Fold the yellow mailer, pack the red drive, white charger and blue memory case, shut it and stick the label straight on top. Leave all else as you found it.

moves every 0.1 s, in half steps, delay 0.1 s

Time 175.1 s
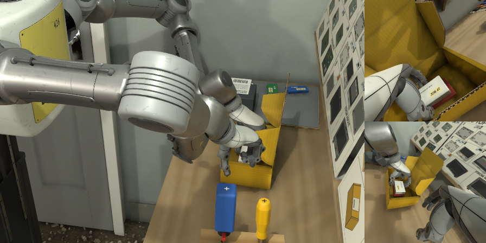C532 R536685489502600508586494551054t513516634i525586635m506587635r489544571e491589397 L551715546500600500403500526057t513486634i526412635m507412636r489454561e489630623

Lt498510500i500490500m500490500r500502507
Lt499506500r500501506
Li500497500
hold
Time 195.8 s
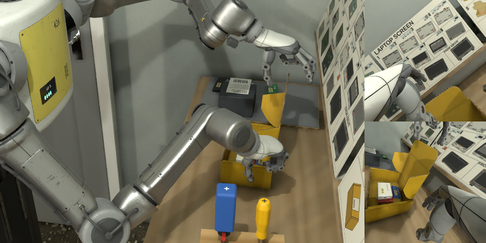C532 R551692492504599516588489546054t513516634i525586635m506587635r489544571e457686432 L571648533529596496407529523087t510501634i526397635m506398635r489456571e497609619

R504524508511500505500e520486506 L503492517496502507500t501494500i500506500m500506500
R517544514516502508500e529478493 L504506512497502508500i500506500
R527558521521504512500e539470488 L503526499500502507500t501495500i500506500m500505500
R531562526520504513500e546466493 L504540491501502506500t501495500i500506500m500505500
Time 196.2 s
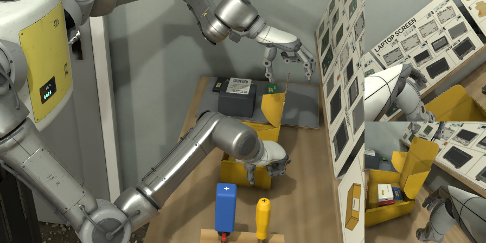C532 R554698495499597524589490545054t513516634i525586635m506587635r489544571e458685429 L572649536525597494406525523076t511495634i526403635m506403635r489456571e495607621

R528558531517504511500e547464498 L506540492501502506500t501495500i500506500m500505500
R520548538511502505500e547464505 L501532496501502506500t501495500i500506500m500505500
R514540541e545464511 L497520498t501495500i500506500m500505500
R507532536e541468518 L495510497502500501500t501495500i500505500m500505500
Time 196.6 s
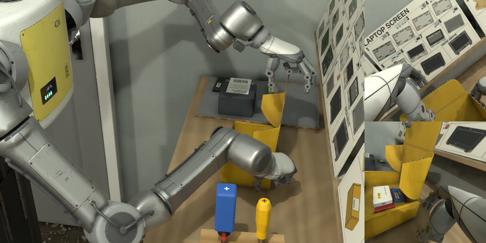C532 R559709503493594533590492542054t513516634i525586635m506587635r489544571e464680425 L573656535521598494406521525063t512489634i526411635m506409635r489456571e496610620

R500524529e534472521 Lt501495500i500505500m500504500
R491516520e523482523 Lt501496500i500505500m500505500
R485508514 Lt501496500i500505500m500504500
R487504508 Lt501496500i500505500m500504500
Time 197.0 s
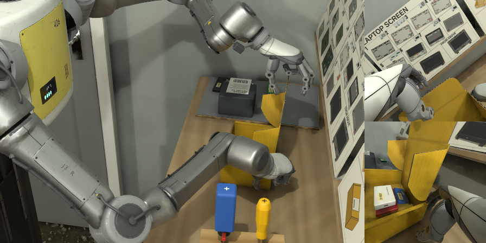C532 R559713509493594533590491542054t513516634i525586635m506587635r489544571e468676424 L573657535521598495405521525052t513484634i526417635m506415635r489456571e496611620

R489502505 Li500505500m500504500
Lt501496500i500505500m500504500
Li500504500m500504500
Lt501497500i500504500m501504500
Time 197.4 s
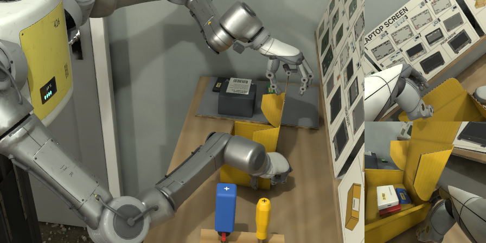C532 R558714510494594533590491542055t513516634i525586635m506587635r489544571e467677425 L573657535521598495405521525042t514480634i526423635m506420635r489456571e496611620

Lt500497500i500504500m501504500
Lt500497500i500504500m500504500
Lt500497500i500504500m500504500
Lt500497500i500504500m500504500
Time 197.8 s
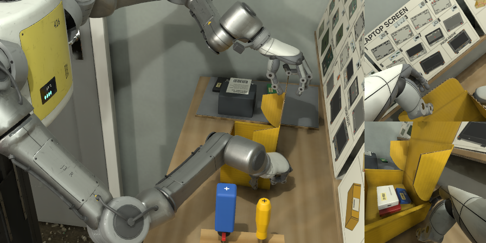C532 R558714510494594534590491542055t513516634i525586635m506587635r489544571e467677425 L573657535521598495405521525034t514476634i526428635m507425635r489456571e496611620

Lt500497500i500504500m500504500
Ri501499500 Lt500497500i500505500m500504500
Lt500497500i500505500m500504500
Lt500497500i500505500m500504500
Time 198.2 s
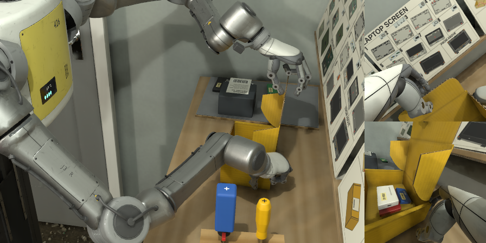C532 R558714510494594534590491542055t513516634i526586635m506587635r489544571e467677425 L573657535521598495405521525025t515473634i526433635m507430635r489456571e496611620

Lt501497500i500505500m500504500
Lt501496500i500505500m500504500
Li500505500m500504500
Lt501496500i500505500m500504500
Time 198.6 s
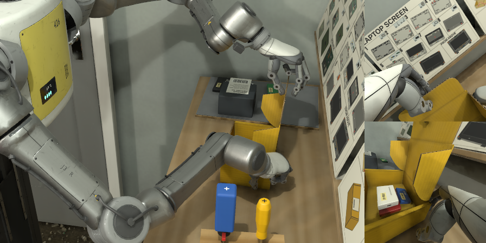C532 R558714510494594534590491542055t513516634i526586635m506587635r489544571e467677425 L573657535521598495405521525017t515470634i526439635m507435635r489456571e496611620

Lt501496500i500505500m500504500
Lt501496501i500504500m500504501
Lt501496500m500504500
L497500498t500499500m500505500
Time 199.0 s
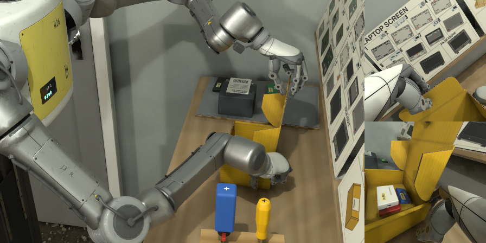C532 R558714510494594534590491542055t513516634i526586635m506587635r489544571e467677425 L573657535521598495405521525008t516466635i526445636m507439636r489456571e496611620

Lt500497499i500501499m500501499
Lt501488497i498506498m499504498r500500499
Lt503474491i497512495m499510494r500500497
Lt505463482i495518491m499516490
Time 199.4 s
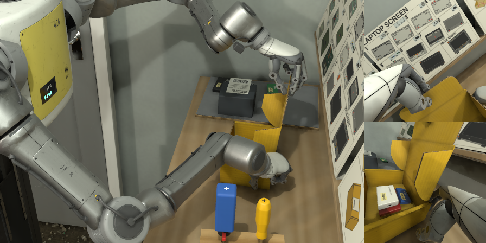C532 R558714510494594534590491542055t513516634i526586635m506587635r489544571e467677425 L573656535520598495405521525001t516462634i525446635m506444634r489456571e496611620

Lt504463481i494521489m499515491r500500497
Ri500499500 L494500498499500497500t504463481i493521489r500500497
Ri499499501 L488500499499500494500t504464481i494522489r500500497
L477500502496500488500t504464481m500515491r500500497
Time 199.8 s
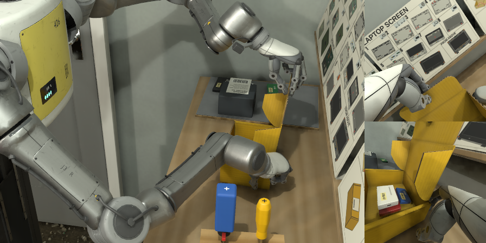C532 R558714510494594534590491542054t513516634i526586635m506587635r489544571e467677425 L572657535521598494406522525000t517459633i525447635m506446633r489456567e496611620

L465504505495500482500t504464481r500499497
L457508507494500474500t504464481r500499497
L453514509493500471500t504464481r500499497
L453520509492500468500t503464482
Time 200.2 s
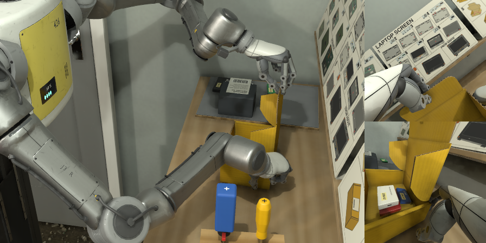C532 R558714510494594534590491542054t513516634i525586636m506587635r489544571e467677425 L566656537535593491410537523000t517460633i526447635m505446633r489455563e491615625

Ri501500499 L456530509491500467500t503464482r500499498
L459540506492500466500t503465482
Ri501499499 L462550506492500466500t505464481i494520490r499499499e433560532
L469558503493500471500t505464481e437558525
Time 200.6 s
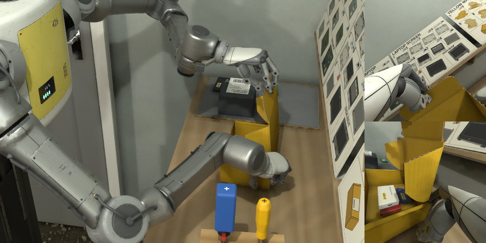C532 R557713510494594534590491542055t513516634i525587635m506587635r489544571e467677425 L558658539557581485422559520000t517459633i526447635m505446633r489454561e481627631

L477564502494502477500t504464481
L488558499496500485500t504464481r500499500
Ri500498500 L491542499t505463480
L495532497t505462480
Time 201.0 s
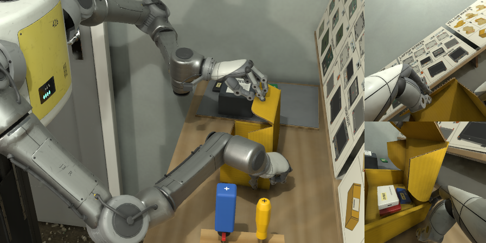C532 R558714510494594534590491542055t513516634i526586635m506587635r489544571e467677425 L554665540570569482433572518000t517461634i525446636m505445632r489453560e472640632

Lt505462480
Lt505462480
Lt505462480
Lt505462480
Ri500498500 L497528498t502480492i497511495m500508496
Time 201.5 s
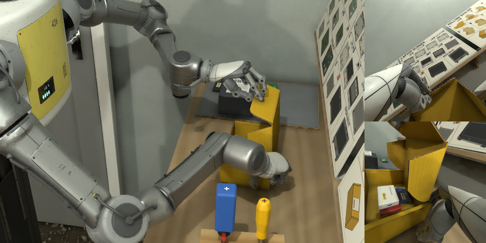C532 R557714510494594534590491542055t513516634i525587635m506587635r489544571e467677425 L553665540571568481434573517000t517461634i525446636m505445632r489453560e470641632

L488532499t500499500i500501500m500501500
L486534500t500501500i500499500m500499500
Ri501498500 L488534499
L494530498t501497498i500498500m500501499
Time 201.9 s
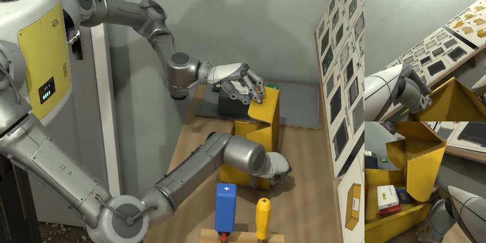C532 R558714510494594534590491542054t513516634i525586635m506587635r489544571e467677425 L551668540570569482433572517007t516466635i525443636m505442633r489453560e469642633

L495530497i500499499m500500499
L496530495t501497498i500493500m500497499
L498530496t500499499i501487499m500490501r500502505e489488512
Ri499499500 L498530496t500502499i500480497m501483502r500501505
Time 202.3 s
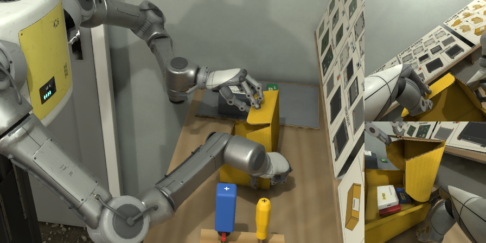C532 R558714510494594534590491542054t513516634i526586635m506587635r489544571e467677425 L550672541569570482432572517013t515470635i525440637m505440633r489453560e467645632

L499530497t499508500i500477495m501484502r500501506
L499530497t499509500i499480496m501488501r500501506
L501528496t499506500i500496500m501493501
L503526495t500502500i500506502m501496501r501502504
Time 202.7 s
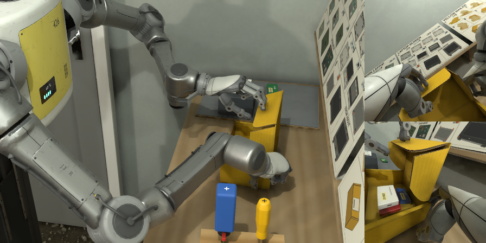C532 R558714510494594534590491542054t513516634i525586635m506587635r489544571e467677425 L550677541569570482432571518040t514475634i525415633m506421635r489455567e467647632

L506524494i501510503
L503512495
L493496496502500504500m501502500
L487472498503500509500i500502500m501503500e502450526
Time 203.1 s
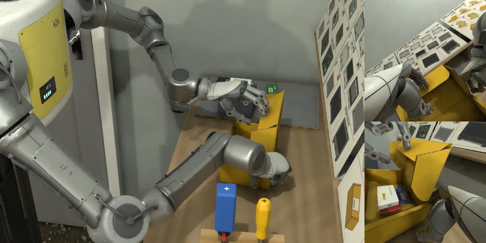C532 R558714510494594534590491542054t513516634i525586635m506587635r489544571e467677425 L551681540569570482432571518042t514477634i526421636m507417635r490457571e466649631

L484452499505500518500m500503500e511426529
L491436496506500526500m499504500e523404530
L502428494509500533500e533390522
L511430491510500536500e537386513
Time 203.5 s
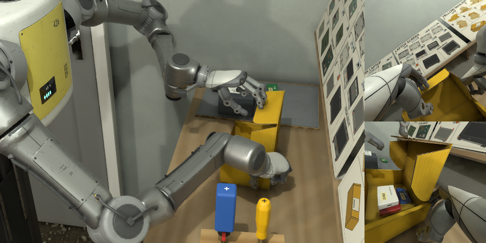C532 R558714510494594534590491542054t513516634i525586635m506587635r489544571e467677425 L549672541560578484424562520039t514477634i526423636m507420635r490457571e471639633

Ri501499499 L518438491511500537500
L527450489511500537500
Ri501500500 L535460487510500538500
L542472485509500537500
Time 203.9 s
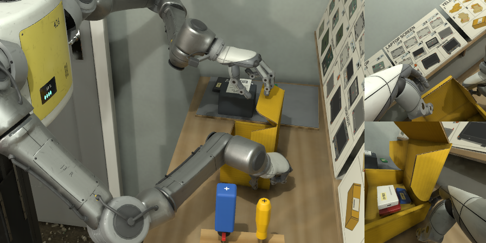C532 R558714510494594534590491542054t513516634i526586635m506587635r489544571e467677425 L552660540538592490411539524038t514477634i526423636m507422635r490457571e482620631

L547484484509500533500
L543494483508500527500
Ri500499500 L533500486507500519500
L518502491502500511500
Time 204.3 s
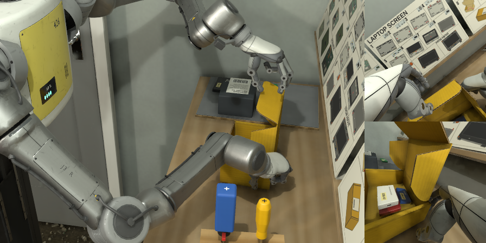C532 R558714510494594534590491542054t513516634i526586635m506587635r489544571e467677425 L561656537515599496405516526038t514477634i526423636m507422635r490457571e492610624

Ri499500500
hold
hold
hold
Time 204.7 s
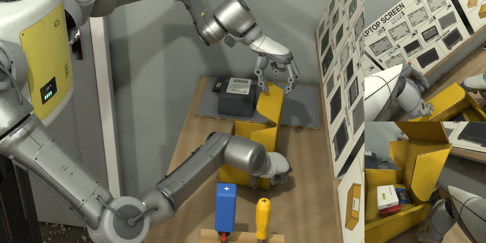C532 R558714510494594534590491542054t513516634i525586635m506587635r489544571e467677425 L564656537510599497404511526038t514477634i526423636m507422635r490457571e494608622

L503510495503500502500
L509516494503500507500
L514526493504500512500
L516536494504498515500e507494493
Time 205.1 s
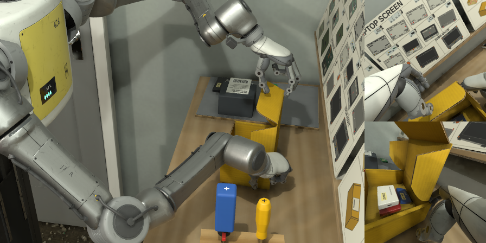C532 R558714510494594534590491542054t513516634i525586635m506587635r489544571e467677425 L565658536508600498404509526038t514477634i526423636m507422635r490457571e495609621

L505544496504500515500
L490546500503500514500
L476548503504500515500t500500501
L471548504504500515500
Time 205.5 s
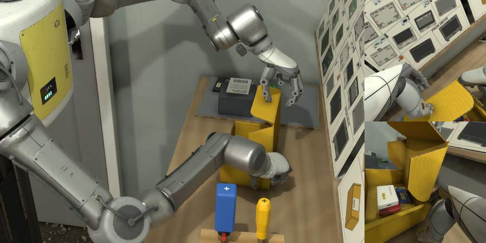C532 R558714510494594534590491542054t513516634i525586635m506587635r489544571e467677425 L566666536497600500403497526038t514476634i526423636m507422635r490457571e498610618

L467544506503500507500
L463540509500500493500t500499500
L454536510496500478500
L449536511491500467500
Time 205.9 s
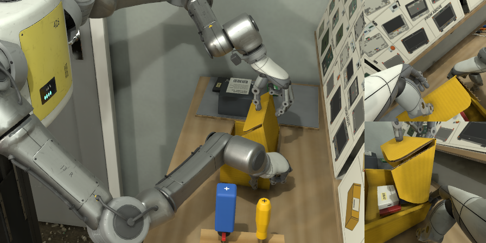C532 R558714510494594534590491542054t513516634i525586635m506587635r489544571e467677425 L560674538493600502404493526038t514477634i526423636m507422635r490457571e496613619

L448532509488500461500t500499500
L451534508489500459500t500499500
L454540507489500459500
L458546505489500459500e419562542
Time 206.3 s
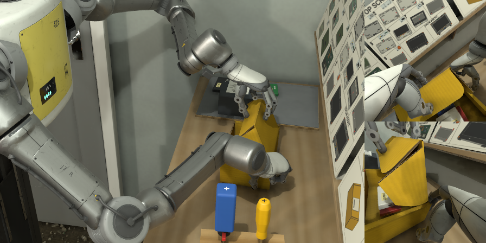C532 R557714510494594534590491542054t513516634i525586635m506587635r489544571e467677425 L551679541518598495405519525038t514476634i526422636m507422635r490457571e485624628

L462550506489500459500
L466550504489502459500
L469552503489502459500
L472552503488500461500
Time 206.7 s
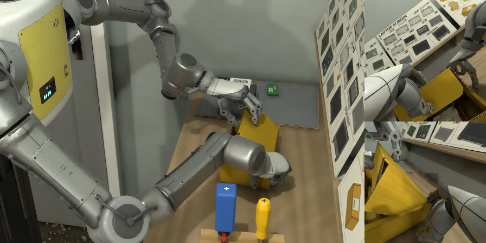C532 R558714510494594534590491542054t513516634i525586635m506587635r489544571e467677425 L545687542545588488414547522038t514476634i526422636m507422635r490457571e471640633

L474544502493500471500i499500500e439538512
L476534503m500501500
Ri501500500 L479518503503500509500
L481508504507500529500i500502499
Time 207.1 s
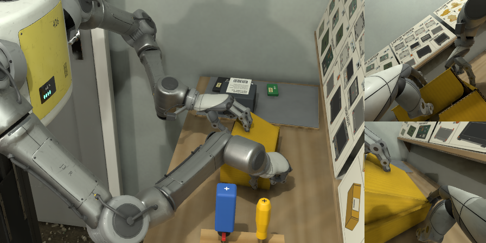C532 R558714510494594534590491542054t513516634i525586635m506587635r489544571e467677425 L540695543561577484425563520041t514477634i525420636m507420636r490457571e459652633

L483498503509500537500i500504499m500504499
L483498500509500540500i500504499m500505498e533426520
L486500500511500541500e539420517
Ri499500500 L488502499512500539500t500501500i500501500
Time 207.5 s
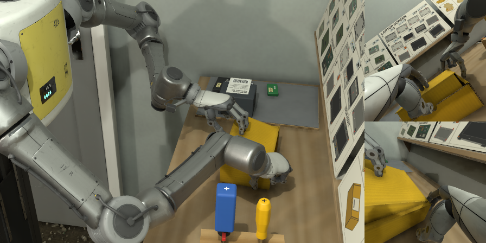C532 R558714510494594534590491542054t513516634i526586635m506587635r489544571e467677425 L536697545542590489413543523038t514476634i525422635m507421636r490457571e464644634

L488508499512500539500i500499501
L488516499511500537500m500503500
L491520499509500530500
L492520497507500522500
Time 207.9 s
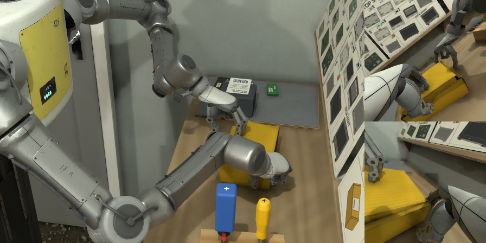C532 R558714510494594534590491542054t513516634i525586635m506587635r489544571e467677425 L533698545516599496405516525037t514477634i525422636m507424634r490457571e473635633

L494518498504500515500m500498501
L495512497i500502499
L497508498501500503500
Lm500499500
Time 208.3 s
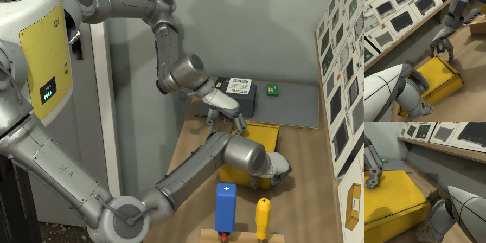C532 R558714510494594534590491542054t513516634i525586635m506587635r489544571e467677425 L532701546505600499403505525038t514477634i525421636m507424635r490457571e476633632

Li501502500m500499500
L497506498
hold
Re503504546 Lm500499501
Re489518570 Li500502500
Re484522584 Lm500498501
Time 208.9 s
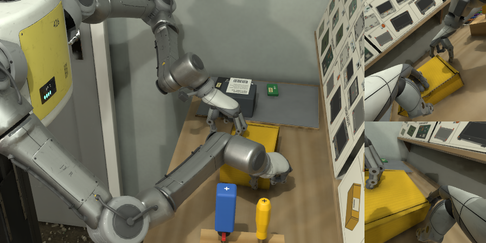C532 R558714510494594534590491542054t513516634i525586635m506587635r489544571e466678426 L532701546504600499403505525038t514477634i526422635m507423635r490457571e476633632

Re485516586
Re492508576
Li499502500
hold
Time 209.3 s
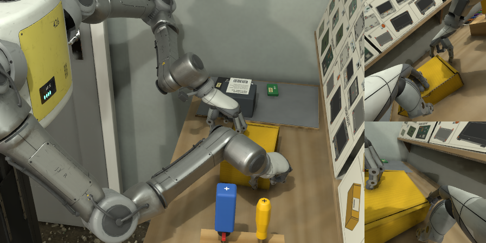C532 R557714510493594534590491542054t513516634i525586635m506587635r489544571e460684439 L532701546504600499403505525038t514477634i526422635m507423635r490457571e477633632

hold
hold
hold
R504498498t501503500i500497500m500497500 L497500498t501496500i500504500m500503500
